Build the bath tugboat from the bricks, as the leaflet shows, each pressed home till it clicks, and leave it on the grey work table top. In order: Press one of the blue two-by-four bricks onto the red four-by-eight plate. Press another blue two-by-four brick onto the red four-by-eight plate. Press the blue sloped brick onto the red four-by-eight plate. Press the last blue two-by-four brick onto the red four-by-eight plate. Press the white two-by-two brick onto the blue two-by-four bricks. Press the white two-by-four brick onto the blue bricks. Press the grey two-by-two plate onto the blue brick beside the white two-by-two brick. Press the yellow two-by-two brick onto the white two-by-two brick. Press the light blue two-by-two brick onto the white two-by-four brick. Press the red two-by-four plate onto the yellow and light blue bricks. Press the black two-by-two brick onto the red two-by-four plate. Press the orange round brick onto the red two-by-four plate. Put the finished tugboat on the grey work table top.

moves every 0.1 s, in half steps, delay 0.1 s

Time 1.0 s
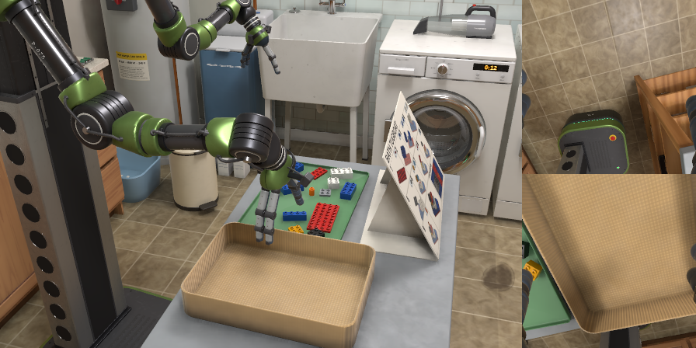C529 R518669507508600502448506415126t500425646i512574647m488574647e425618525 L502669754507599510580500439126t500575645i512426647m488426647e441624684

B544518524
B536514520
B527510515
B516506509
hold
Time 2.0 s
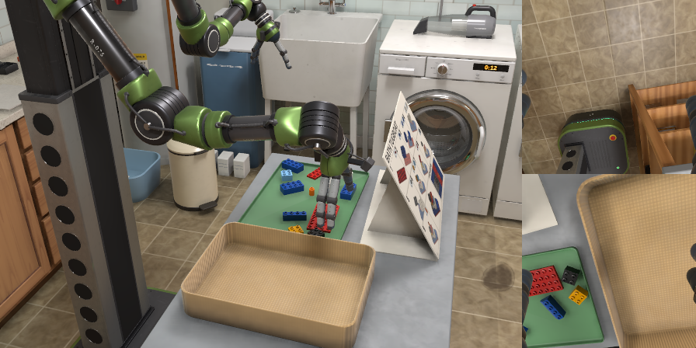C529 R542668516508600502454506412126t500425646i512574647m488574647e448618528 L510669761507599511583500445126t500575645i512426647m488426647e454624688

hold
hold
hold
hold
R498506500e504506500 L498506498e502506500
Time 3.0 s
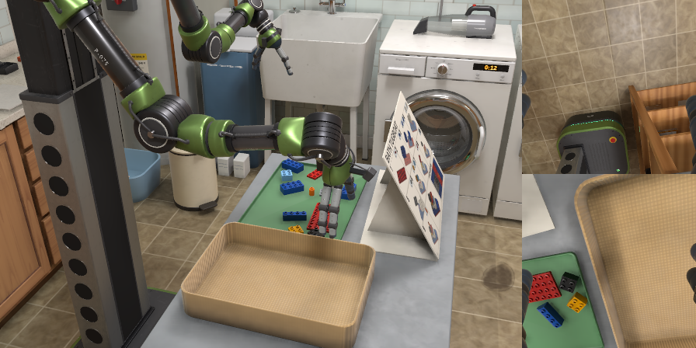C529 R542677516508600502454506412126t500425646i512574647m488574647e448625528 L510677761507599511583500445126t500575645i512426647m488426647e454632688

R496548500e502556500 L496548500e502556500
R496528500e502540500 Le502540502
L498512498
R498504498
hold
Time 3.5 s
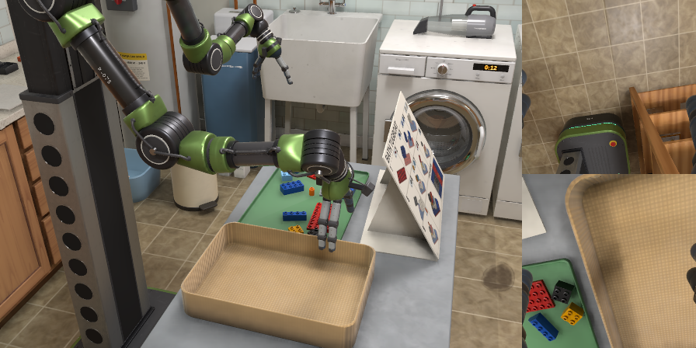C529 R542683516508600502454506412126t500425646i512574647m488574647e448633528 L510683761507599511583500445126t500575645i512426647m488426647e454639688

hold
hold
R505490484487484487500 L506482480502502498500
R511482469474466472500 L518464459507506495500
R517472451458444456500 L535448425515510489500
R517466441447432447500 L550440394524514482500
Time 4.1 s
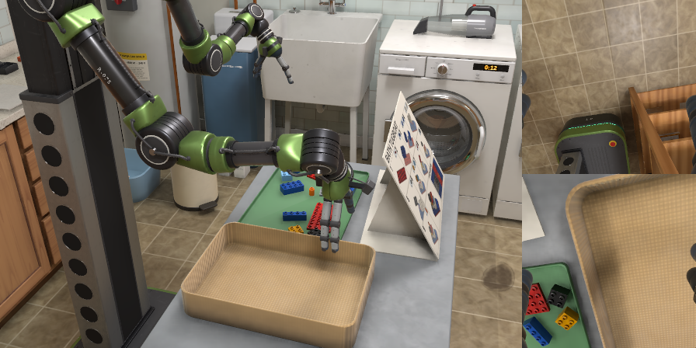C529 R544682513516599496463502407126t500425646i512574647m488574647e446634528 L512681758509599512582500443126t500575645i512426647m488426647e454641684

R516462437439424444500 L560438369530518475500
R512460437433422446500 L565438355533520467500
R506458438431420447500 L568440350534522461500
R501458442426420451500 L570444348532524459500
R493456443424418455500 L572446348530524457500
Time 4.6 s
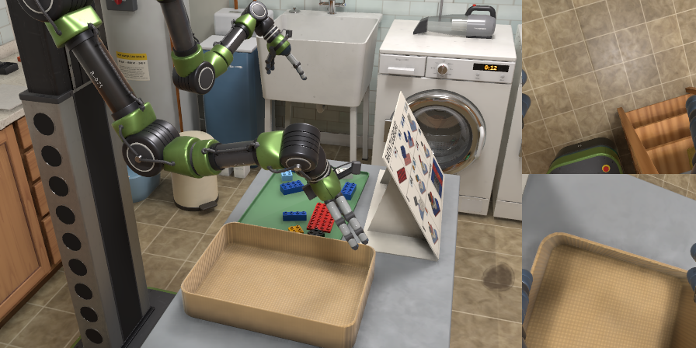C529 R548674500558578477509465407126t500425646i512574647m488574647e437639530 L525669732529591530575498433126t500575645i512426647m488426647e445648661

R489458447421420461500 L572448348526524454500
R481462448419420466500 L572448348520524454500
R476464452414422470500 L572450348516526455500
R472466455412422474500 L572452348510526457500
R470470459410424478500 L574454350506528460500
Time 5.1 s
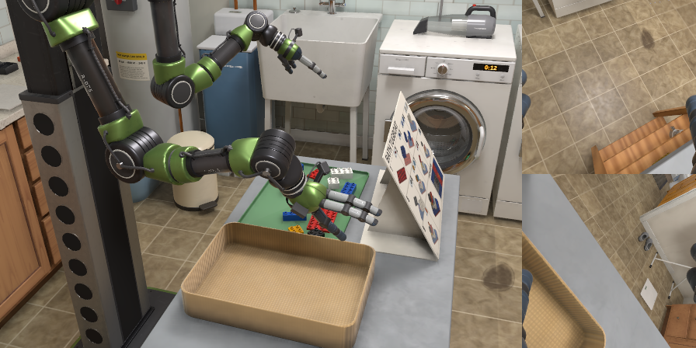C529 R546665489587546483534419453126t500425646i512574647m488574647e428643530 L541658702559572537561490421126t500575645i512426647m488426647e431648646

R467472461407426481500 L574454350503528468500
R467474461407428485500 L576454350498528474500
R467476461404430491500 L578454351496528482500
R467478461402434495500 L580454351495528488500
R467480461400436499500 L580454351494526495500
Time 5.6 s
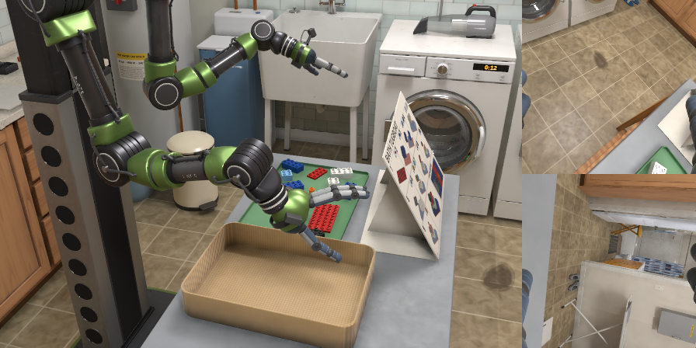C529 R540660482594533506529409529126t500425646i512574647m488574647e423644530 L556648672578558525543481412126t500575645i512426647m488426647e430648648

R467480463398438501500 L580454349494524503500
R469482461395442504500 L580452349495524514500
R471484461395446506500 L582452349496522520500
R472486459393450510500 L582452349499522528500
R474488459392452514500 L582452349503520532500
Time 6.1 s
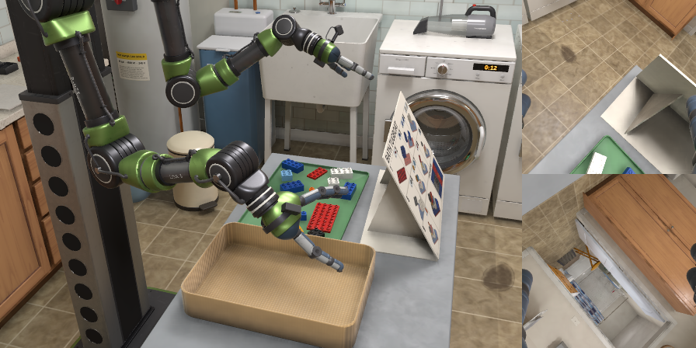C529 R534656474588544518505453588126t500425646i512574647m488574647e420645530 L573639641577563511529480407126t500575645i512426647m488426647e451647650

R474488457392456518500 L580452349506518539500
R476490456392460522500 L580452347508516543500
R476490454389464526500 L580452347512516545500
R476488454391468526500 L580452347514516547500
R478488458399474527500 L582452347518516548500
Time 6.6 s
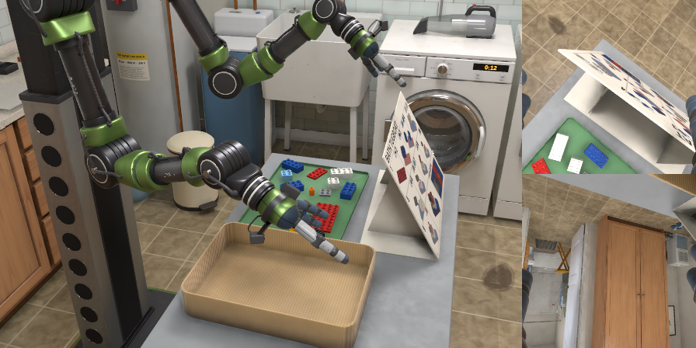C529 R530655465576565502477524594126t500425646i512574647m488574647e417646532 L589631611558581507522493403126t500575645i512426647m488426647e487633638

R479490464414480522500 L580454349520514548500
R484492476440488517500 L573458358520514542500
L566464370519512536500
L557470387516512528500
L547480404512510521500
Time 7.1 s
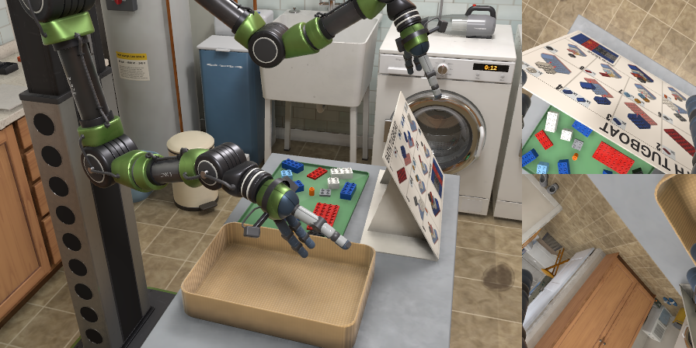C529 R527654458568570478462560570126t500425646i512574647m488574647e415647534 L605624582531594515512512401126t500575645i512426647m488426647e512600619

L534488431507508513500
L518494461503506506500
L507498487
hold
hold
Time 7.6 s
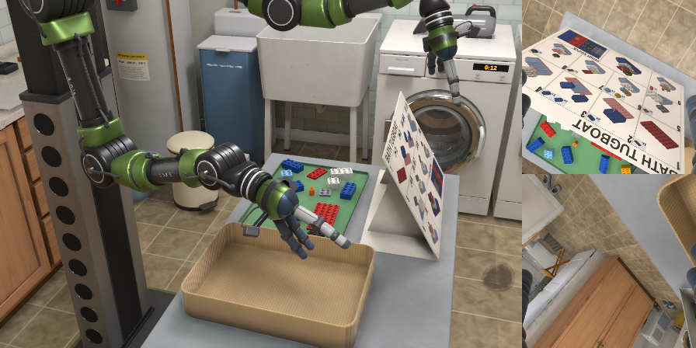C529 R526654458568569477462560570126t500425646i512574647m488574647e415647534 L610622570524595519507518402126t500575645i512426647m488426647e518583613

hold
hold
hold
R498498502 L496498504
hold
R498496504
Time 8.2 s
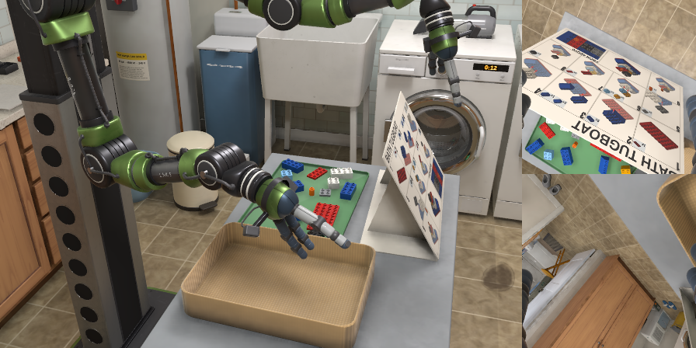C529 R526654458568569477462560570126t500425646i512574647m488574647e415647534 L610622570525595518507517402126t500575645i512426647m488426647e518584613

L496498504
L496498504
hold
hold
L492498503509518489500t500496500i500504500m500504500
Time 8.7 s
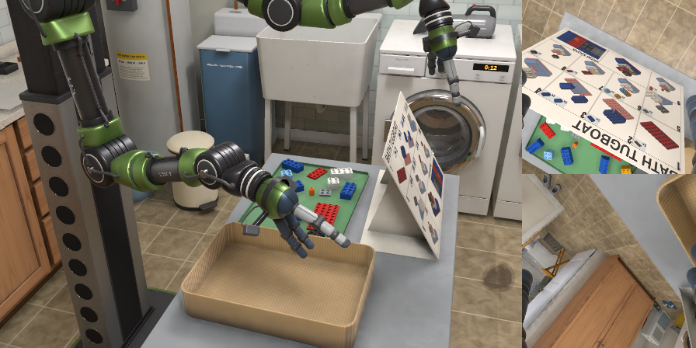C529 R526653458568569477462560570126t500425646i512574647m488574647e415647535 L610622571525595518507517402126t500575645i512426647m488426647e518584613

L488498505522538476500t500488500i500512500m500512500
L477498508536562463500t500488500i500512500m500512500
L467496511544576456500t500489500i500511500m500511500
L456494516551586452500t500489500i500511500m500511500
L444492519553588451500t500489500i500511500m500511500
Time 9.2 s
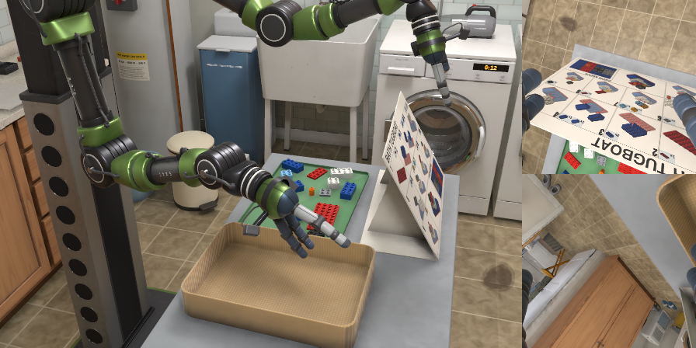C529 R526654458568569477462560570126t500425646i512574647m488574647e415647535 L608622572550584522480536409104t500561646i512440647m488440647e509601612

R498498502 L433490526557590451500t500489500i500511500m500511500
L423492529559588453500t500500499i500500499m500500499
L415494532560588455500t500491500i500507500m500507500
L406500536562588458500t500497500i500503500m500503500
L400508539566588462500t500495500i500505500m500505500
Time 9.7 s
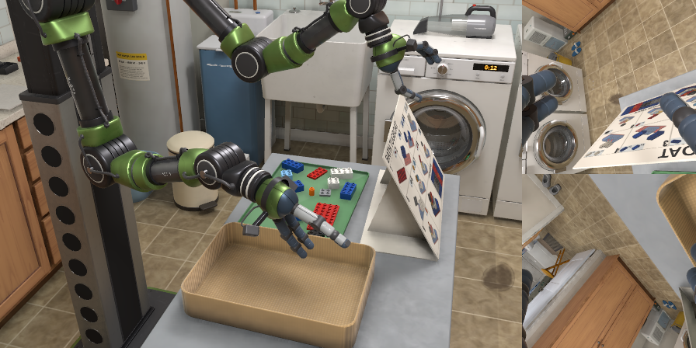C529 R526654458568569477462560570126t500425646i512574647m488574647e415647534 L595620576584554507454576453082t500549646i512451647m488451647e491624618

L394518540567588466500t500489499i500509500m500509500
L394534542571586470500t500477497i500518499m500518499
L394550542572586477500t500501500i500500499m500500499
L398572541576586483500i500495500m500495500
L400588541577586489500
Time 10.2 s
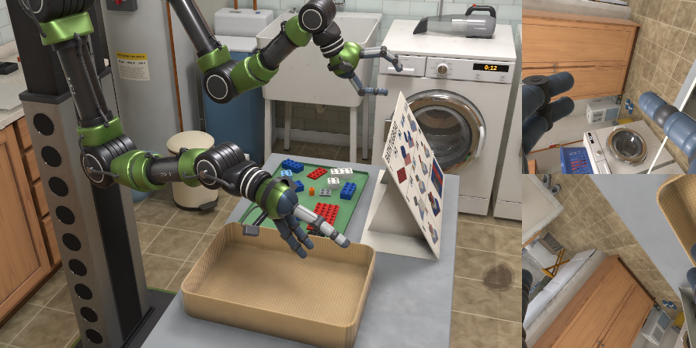C529 R526654458568569477462560570126t500425646i512574647m488574647e415647534 L574625583588539474465592521058t500537645i512462646m488462646e470640630

L404604539579586495500
L406614540578588499500i500498500m500498500
L410622538578588503500
L410624538576588507500
L414626538575588509500
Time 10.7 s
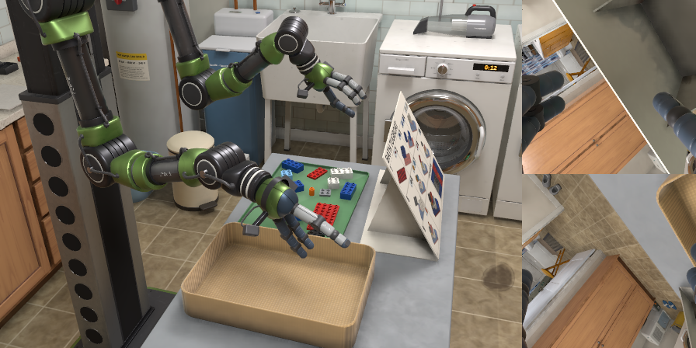C529 R526654458568569477462560570126t500425646i512574647m488574647e415647534 L555647590566558451499565576074t500546646i512455647m488455647e452647641

L416626540573590511500
L418626541573592511500
L420624543571592513500
L422620543571592513500
L424616545569592514500
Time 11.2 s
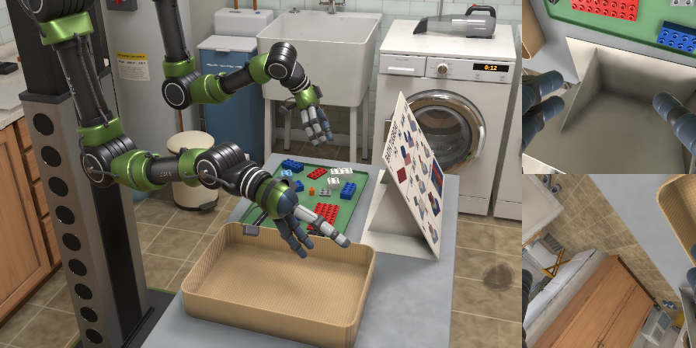C529 R526654458568569477462560570126t500425646i512574647m488574647e415647534 L538672598531585458549524584075t500546646i512455646m488455646e441649648

L425612547567594516500
L427608550565592516500
L435594546557584515500
L446578539547570512500
L465550527532546507500
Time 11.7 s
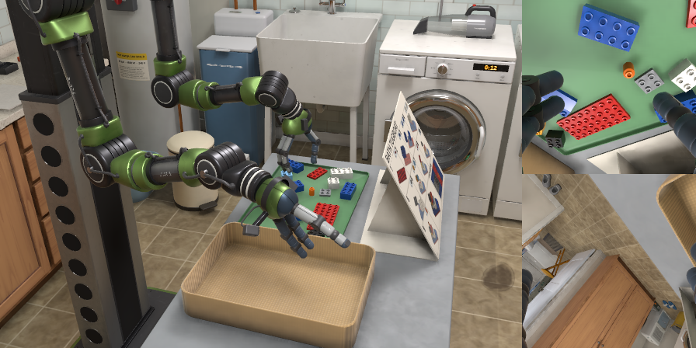C529 R526654458568569477462560570126t500425646i512574647m488574647e415647534 L524694607503599490590502544075t500546646i512455646m488455646e433649652

hold
hold
hold
hold
hold
hold
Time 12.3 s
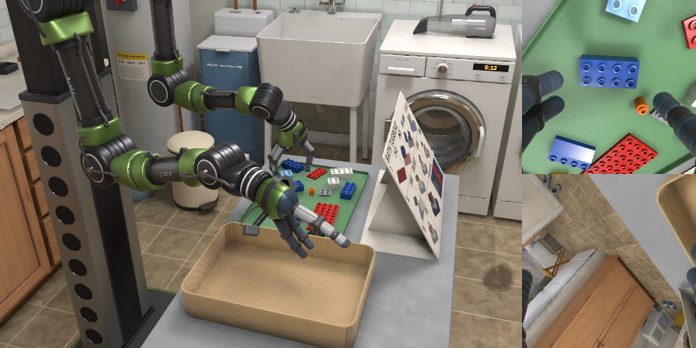C529 R526654458568569477462560570126t500425646i512574647m488574647e415647534 L521699610500600500595500530075t500546646i512455646m488455646e432649653

hold
L498498500
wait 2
L498514502500498500500
L498530504500496500500
L497544506500494502500
L497550508t500496500i500504500m500504500
L497550506500496500500t500495500i500505500m500505500
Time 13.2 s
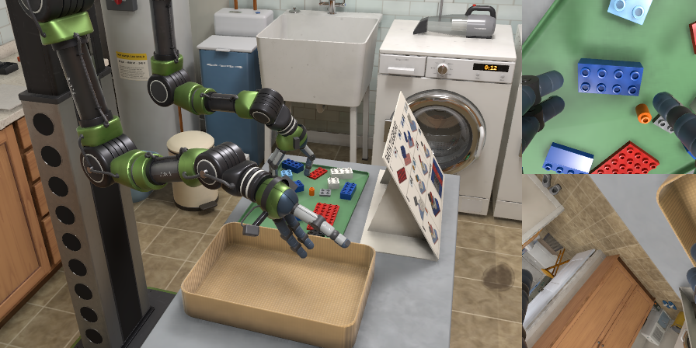C529 R526654458568569477462560570126t500425646i512574647m488574647e415647534 L521705611500600500595500533074t500546646i512455646m488455646e432649653

L498546504t500495500i500505500m500505500
L498532502t500495500i500505500m500505500
Lt500495500i500505500m500505500
Lt500495500i500505500m500505500
Lt500499500i500501500m500501500
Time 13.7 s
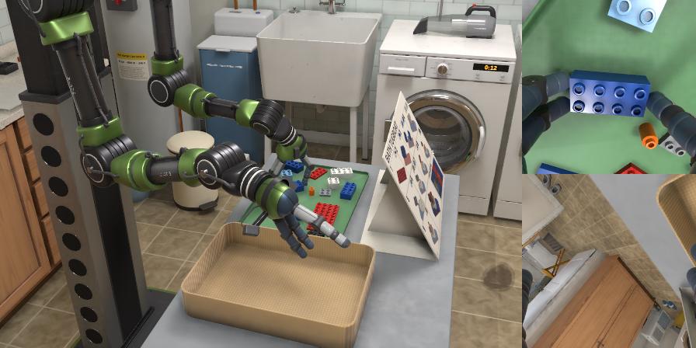C529 R526653458568569477462560570126t500425646i512574647m488574647e415647534 L520711611500600500594500533061t500539646i512461647m488461647e432649653

Lt500489498i500508499m500508499
Lt500479495i500516497m500516497
Lt500471492i500522496m500522496
Lt500473493
Lt500472492i500524495m500524495
hold
L498488502
L498468502
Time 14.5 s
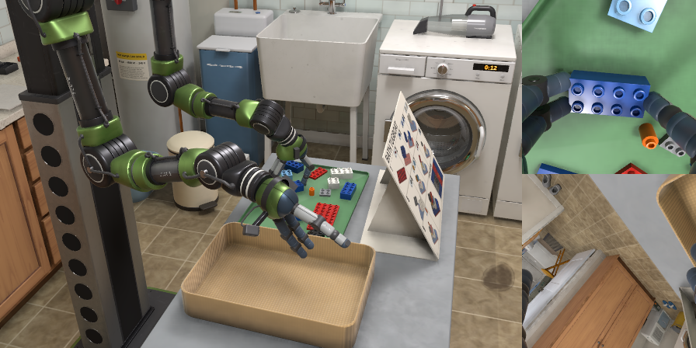C529 R526654458568569477462560570126t500425646i512574647m488574647e415647534 L520711611500600500594500533058t500537645i512462646m488462646e432649653

L500448498498492498500
L503438494496478496500
L503442486493454491500
L506456478486428483500
L509470473478408478500
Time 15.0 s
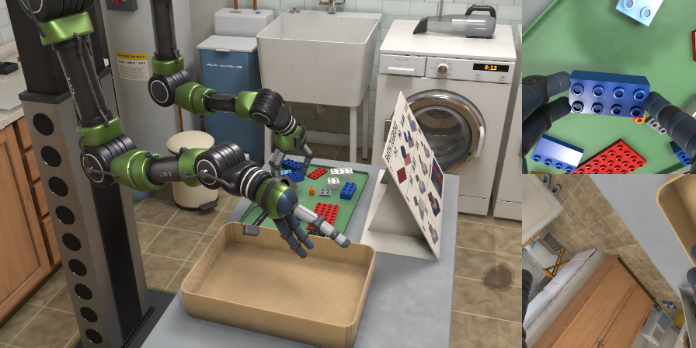C529 R526653458568569477462560570126t500425646i512574647m488574647e415647534 L521701609504600497586498552058t500537645i512462646m488462646e433649652

L511482469472396473500
L511488469464394475500
L511492471458394476500
L511494471451394481500
L511496469447396487500
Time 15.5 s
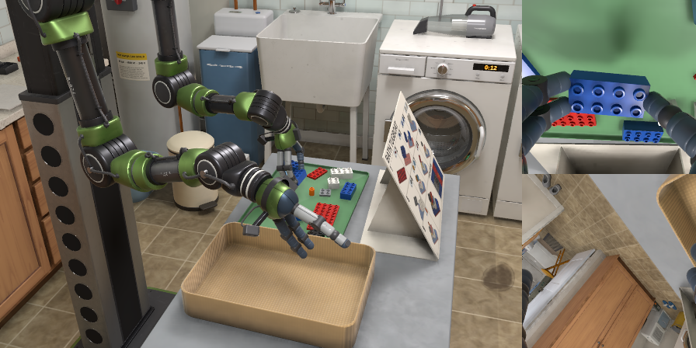C529 R526654458568569477462560570126t500425646i512574647m488574647e415647534 L524698602528595484530507595058t500537645i512462646m488462646e436649650

L511498469444396493500
L513500469442398501500
L513500469441398509500
L513500467440400517500
L513502467444400523500
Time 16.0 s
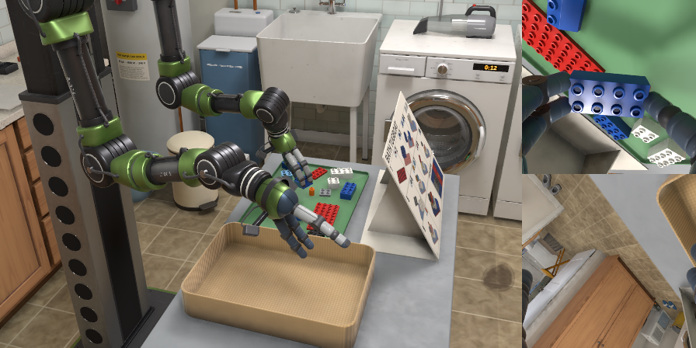C529 R526654458568569477462560570126t500425646i512574647m488574647e415647534 L527698595543586474463544582058t500537645i512462646m488462646e440649647

L513502465445400531500
L515502465450400538500
L515504465456400544500
L517504465462400547500
L517504465467400551500
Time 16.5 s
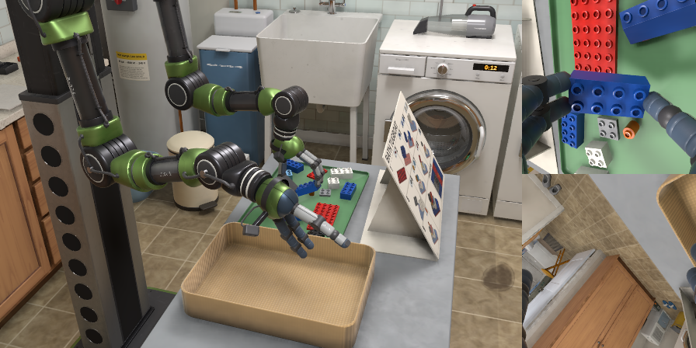C529 R526654458568569477462560570126t500425646i512574647m488574647e415647534 L530699588540588475413546520058t500537645i512462646m488462646e448648643

L515506465475398552500
L515506465481398554500
L515508465489396553500
L515508465495394552500
L515510465502394548500
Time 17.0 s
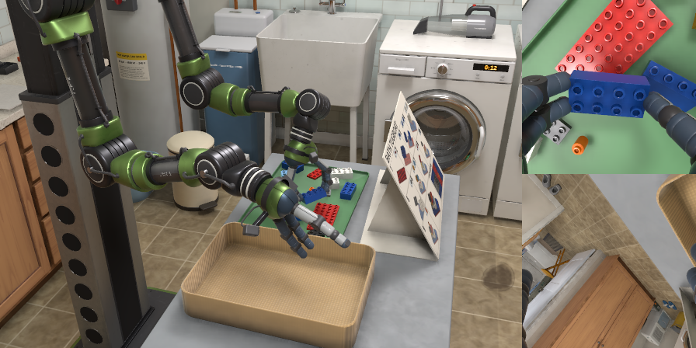C529 R526654458568569477462560570126t500425646i512574647m488574647e415647534 L533701581521597486414512451058t500537645i512462646m488462646e460645638

L515514463506392543500
L513518467509398537500
L511524471510410527500t500473493
L506522478507432517500
L503516488503460508500
